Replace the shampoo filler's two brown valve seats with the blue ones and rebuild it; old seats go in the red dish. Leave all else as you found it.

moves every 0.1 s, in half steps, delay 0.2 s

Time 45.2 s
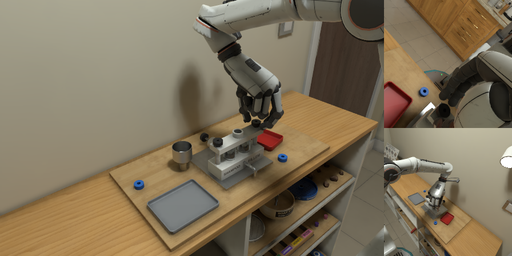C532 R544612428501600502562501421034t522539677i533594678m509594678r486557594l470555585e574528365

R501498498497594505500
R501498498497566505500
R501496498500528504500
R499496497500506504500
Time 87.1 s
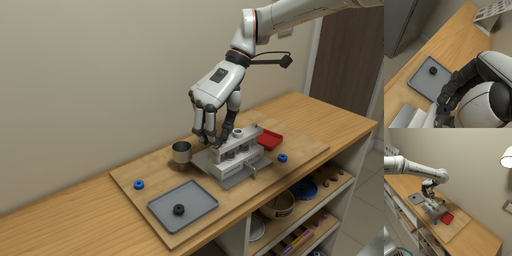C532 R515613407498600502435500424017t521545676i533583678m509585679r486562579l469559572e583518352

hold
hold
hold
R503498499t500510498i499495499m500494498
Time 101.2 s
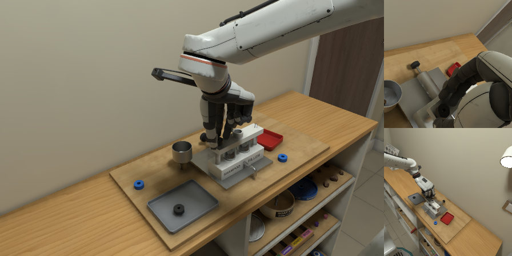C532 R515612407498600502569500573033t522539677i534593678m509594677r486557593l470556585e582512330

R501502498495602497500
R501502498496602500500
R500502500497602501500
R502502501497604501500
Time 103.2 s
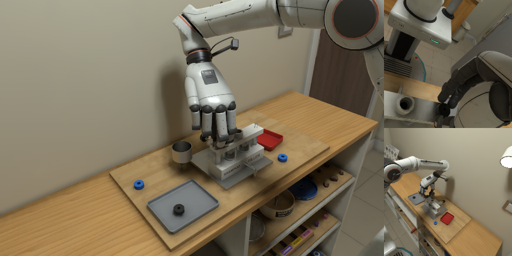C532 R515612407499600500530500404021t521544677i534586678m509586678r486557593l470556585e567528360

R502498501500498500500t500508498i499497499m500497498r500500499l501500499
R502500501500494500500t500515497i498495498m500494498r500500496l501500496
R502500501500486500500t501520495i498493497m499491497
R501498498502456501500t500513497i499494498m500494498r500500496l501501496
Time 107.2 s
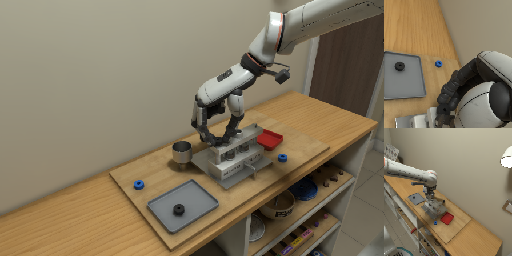C532 R515612407499600502402500478016t521546676i534584678m508584678r486561579l469559572e594511334

R500500500496400498500
R500500500496398498500
R500500500497422496500
R498500499497464496500
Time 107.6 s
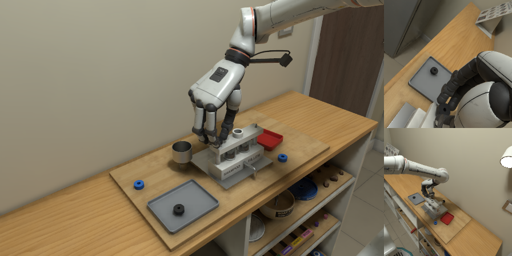C532 R515612407498600502445500417016t521546676i534584678m508584678r486561579l469559572e582518352

R499500497497492496500
hold
R501500498
Rt500509498i499495499m500496499
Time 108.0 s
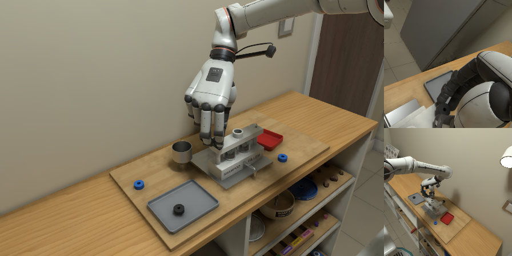C532 R515612407498600501460500409016t522546676i534584678m508584678r486561579l469559572e579521355

R501498498t500499500i500499500m500499500
R501498498498504499500i500501500m500501500
R501498498498508499500t500499500i500502500m500502500
R503498499500530500500t500499500i500503500m500503500
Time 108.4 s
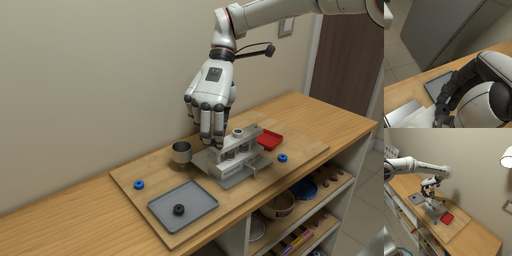C532 R515612407499600500458500409020t522544677i534585678m508585678r486561579l469559572e579521355

R504500497500568500500t500498500i500503500m500503500
R504498497500596500500t500494500i499508500m500507500r500498505l500498504
R504496497500604500500t500493500l500498505
R504494497501600503500t500496500i500504500m500505500r500498510l501498508
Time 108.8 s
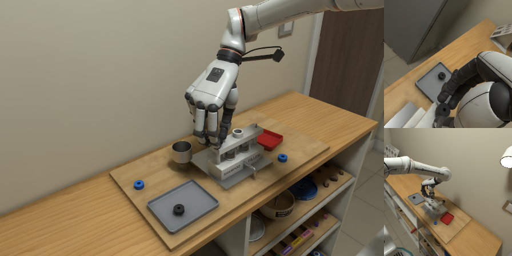C532 R515613407500600500423500437027t522541677i534590678m508589678r486560580l469558573e586515347

R504496497503592504500t500501500r500498507l501499506
R504496497504584502500r499500505l500500504
R503496499504570502500r500500503l500500502
R501496498504556502500r500500503l500500502
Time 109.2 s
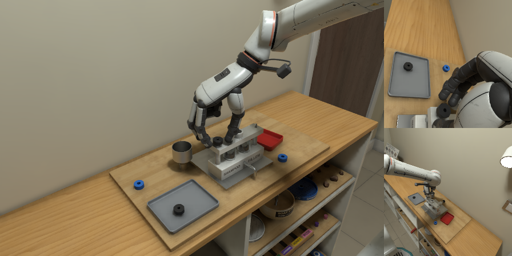C532 R515612407500600499400500509034t522539677i534594678m508594678r486558590l469556581e597510329

R501498498502552501500l501500502
R502500496502550501500r500499502l501500502
R503498499502544501500l501499501
R503496499503538499500l501499501
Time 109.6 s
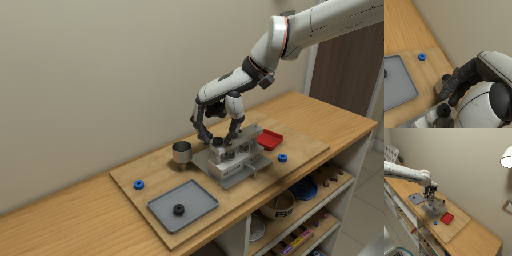C532 R515613407499600499409500542033t522539677i534594678m508594678r486557593l469556584e602509320

R501498498503536499500
R501500498501534498500
R500498500500534500500
R500498500500534500500
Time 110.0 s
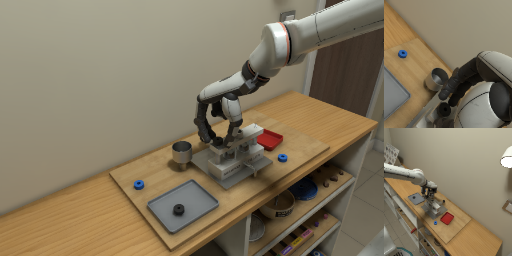C532 R515612407499600500427500568033t522539677i534594678m508594678r486557594l470555585e605509316

R501498498501534498500
R503498499501536498500
R502498501503536499500
R502500501501534498500
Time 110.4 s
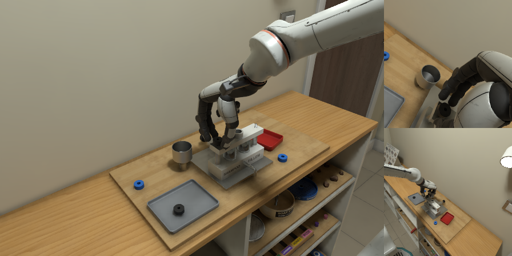C532 R515612406499600499445500583033t522539677i534594678m508594678r486557594l470555585e606509315

R500500500501534498500
R500500500501540498500
R503500499501556498500
R502498501500568500500
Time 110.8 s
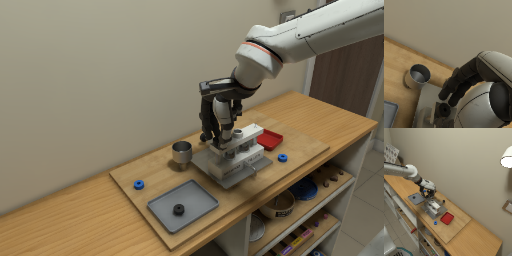C532 R515612406499600500471500596033t522539677i534594678m508594678r486557594l470555585e605509317

R500498500498576499500
R500500500499588497500
R500502500499596497500
R501502498497600496500
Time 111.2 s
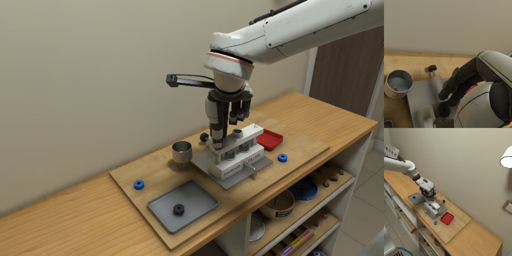C532 R515612407498600501529500596033t522539677i534594678m508594678r486557594l470555585e594509324

R501500498496604498500
R501502498496602498500
R503502499496602498500
R501502498496604500500
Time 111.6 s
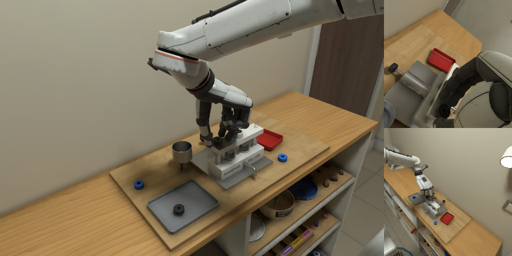C532 R515612407498600502588500548033t522539677i534594678m508594678r486557594l470555585e574515335

R501502498496604500500
R501502498495604502500
R501502498495604502500
R503500499495604502500
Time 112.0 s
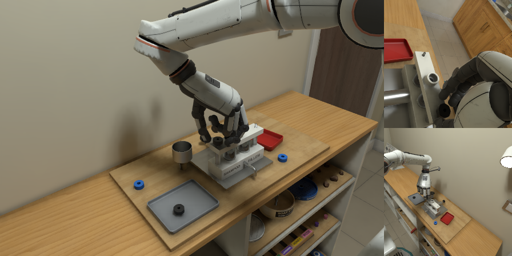C532 R515612407500600502592501461033t522539677i534594678m508594678r486557594l470555585e562525349

R503500499496600503500
R503498499496594503500
R503496499495586504500
R503496499497552505500
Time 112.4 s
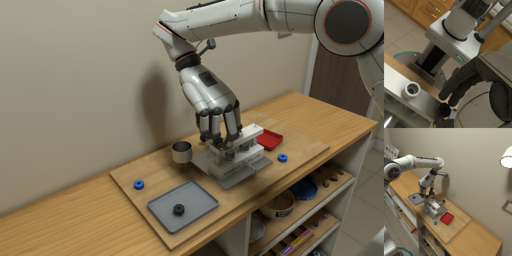C532 R515613407501600501549501413033t522539677i534594678m508594678r486557594l470555585e564530359

R501496498498518504500
R499498497
hold
Rt500504500i500496500m501497500
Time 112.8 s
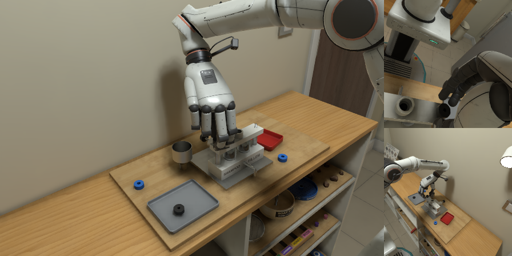C532 R515612407500600500527500404033t522539677i534594678m508594678r486557594l470555585e567529360

R501498498501498503500t500506500i500494500m501495500
Ri500494500m500495500
R501498498500498500500t499505500i500494500m500494500
R503498499500498500500t499501500i500494500m500494500
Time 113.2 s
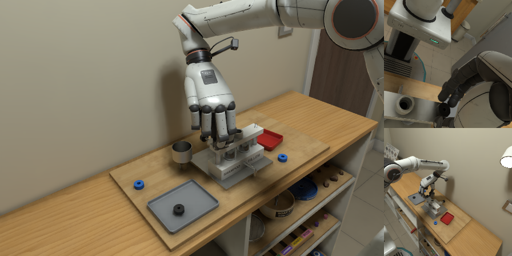C532 R515612407499600501528501404023t522544677i534588678m509589678r486557594l470555585e567528360

R503498499500498500500i499497500m500494500
R503498499500498500500t500502499i499497499m500499499
R503498499500496500500t501510497i499495498m500497498r500500499l500500499
Rt501517495i499492497m499494497r500500496l500500496
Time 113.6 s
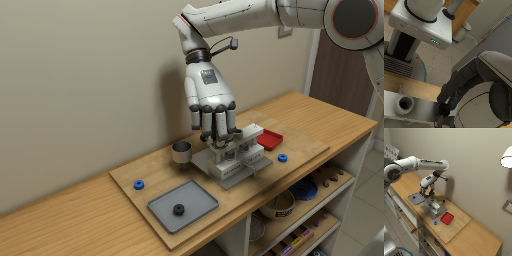C532 R515612407500600500530500405020t522544677i534585679m509585678r486557594l470555585e567528360

R501498498500496500500t502522494i498489497m499491497l501500496
R501498498500486500500i498490497m499492496r500500496l501501496
R501498498500454500500t501520494r500500496l501501496
R504498497502422501500r500500496
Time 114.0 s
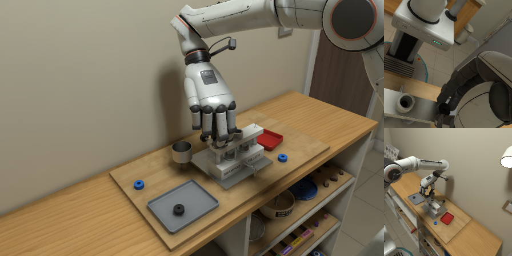C532 R515612407499600500540501408016t522547677i534585679m508584678r486557589l470556580e566529360

R502498496502408501500r500501496l500501497
R502498496501400498500r500501496l500501497
R503498499502396496500
R503498499504396497500r499501496l500501497
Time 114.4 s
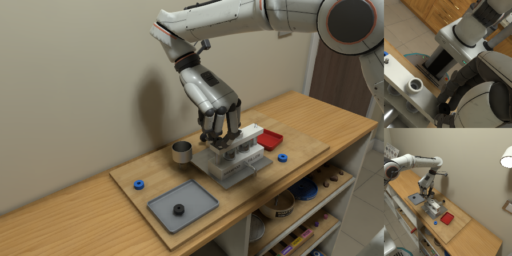C532 R514612407498600500585502448016t522547677i534585678m508584677r487557584l470557576e562528353

R503498499503396499500
R503498499503396499500
R504498500503398499500t501519494i498489496m500492497r500502499l500501499
R504498500503396499500
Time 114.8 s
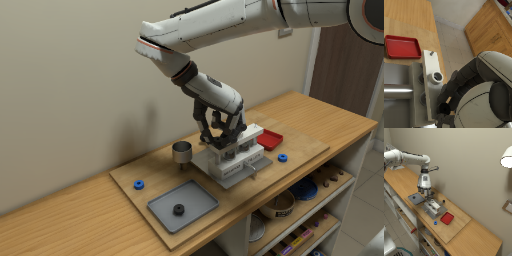C532 R514612407499600500597502524016t521547677i534584678m508584677r486558581l469558573e568519340

R504498500503396499500
R504498500503396499500i498491497r499502499
R504498500504400502500
R503500499503402504500
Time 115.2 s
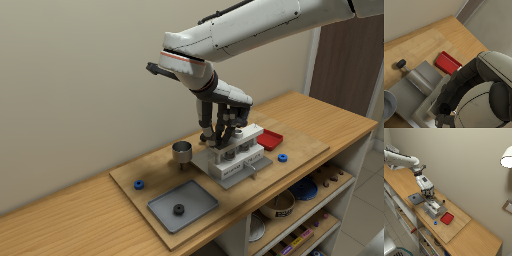C532 R514612407500600499542500591016t521547677i534584678m508584677r486560580l469559573e586511328

R503500499501412503500
R503498499502424501500
R503500499501432503500
R503500499501442503500
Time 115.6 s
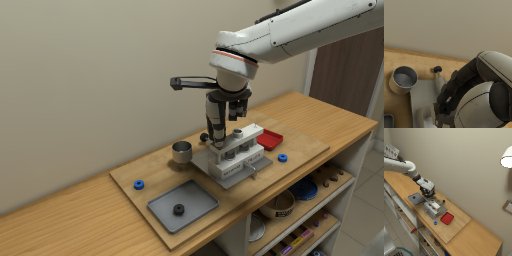C532 R515612406501600499486501599016t521547677i534584678m508584677r485561580l469559573e602509319

R502500501503454504500
R502500501501464503500
R502500501499468502500
R502500501499468502500
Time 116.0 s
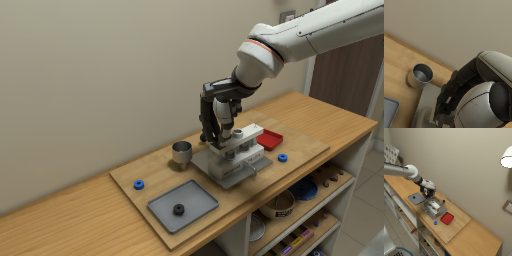C532 R515612406500600500451500587016t521547676i534584678m508584677r485561580l469559573e606509316

R500500500501466503500
R500500500501466503500
R500500500499466502500
R500500500499466502500
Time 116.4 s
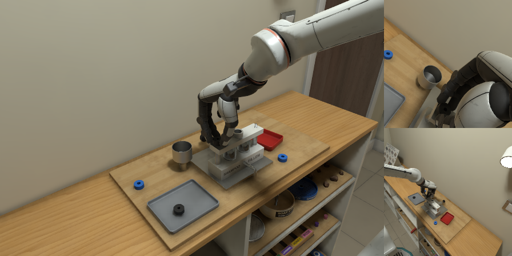C532 R515612407500600501428499569016t521547677i534584678m508584677r485561580l469559573e606509315

R500500500500466500500
R500500500500466500500
R500500500499466502500
R500500500499460502500
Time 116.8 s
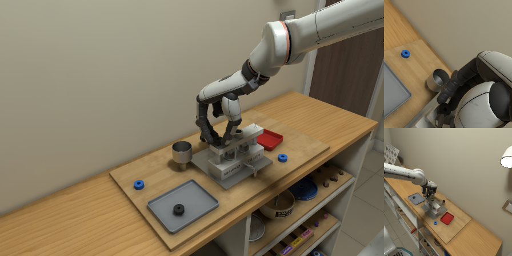C532 R515612407500600501414500551016t521547677i534584678m508584677r485561580l469559573e604508318

R500498500499450502500
R500498500499446502500
R500498500500444500500
R498500499500432500500
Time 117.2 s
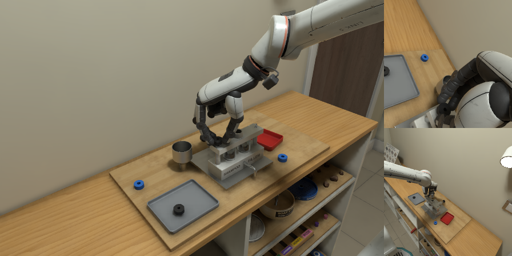C532 R515612407499600501401499513016t521547677i534584678m508584677r485561580l469559573e600509324

R500500500498420499500
R500500500498410499500
R500500500498404499500
R501500498496398498500
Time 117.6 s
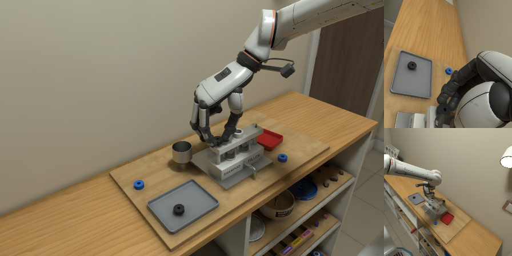C532 R515612407499600502408500461016t521547677i534584678m508584677r485561580l469559573e592512339

R501500498497396496500
R498500499497422496500
R499500497497464496500
hold
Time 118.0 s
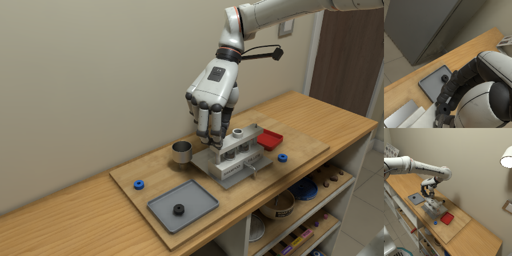C532 R515612407498600501458500409016t521547677i534584678m508584677r485561580l469559573e580520354

hold
hold
R501498498
R501496498
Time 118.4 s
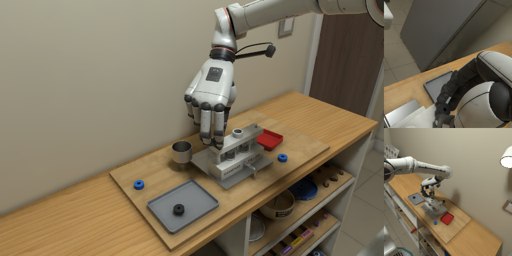C532 R515612407498600501460500409016t521547677i534584678m508584677r485561580l469559573e579521355

R502492496i498489496m500493497
R502490496
hold
hold
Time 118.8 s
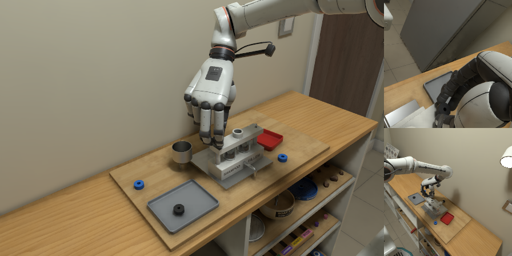C532 R515611407498600500459500409016t521547677i535584678m509584678r485561580l469559573e579521355

hold
R502490496
R502484496
R502478496
R504478497501504498500
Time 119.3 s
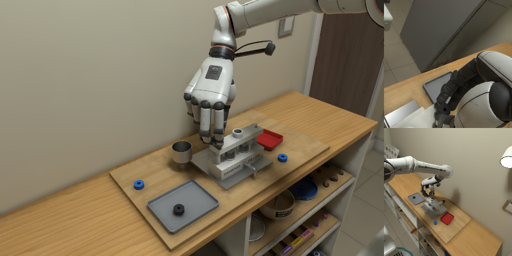C532 R514610407498600500459500409016t521547677i535584678m509584678r485561580l469559573e579520355

R497484489501518498500
R489492478500536500500
R481504468500556500500
R475514460499570502500
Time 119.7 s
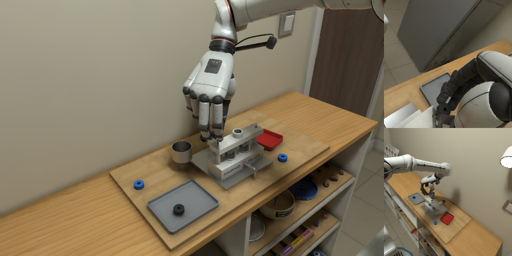C532 R513607404499600501447500415016t521547676i535584678m509584678r485561580l469559573e582518351

R473522457501578503500
R473526457503582504500
R476532459503582504500
R479536462503580504500t503519494i497490497
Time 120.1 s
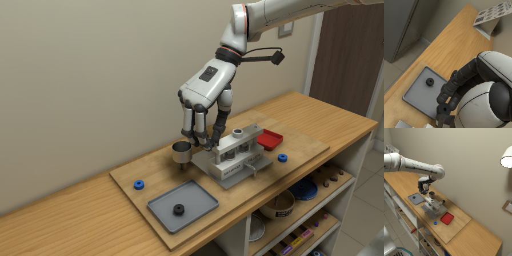C532 R507611397501600500413501450016t520547676i535584678m509584678r485561580l469559573e591511336

R482536468503570504500
R488530476503558504500
R491530482504552502500
R494526486504542502500
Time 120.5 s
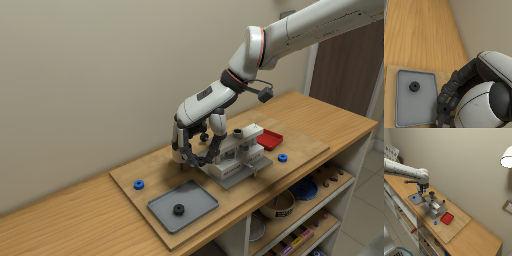C532 R502619390500600500400500504016t521547676i534585678m509584678r485561580l469559573e598509324

R496518491504530502500
R498514495502524501500
R498514495502524501500
R498514495502524501500
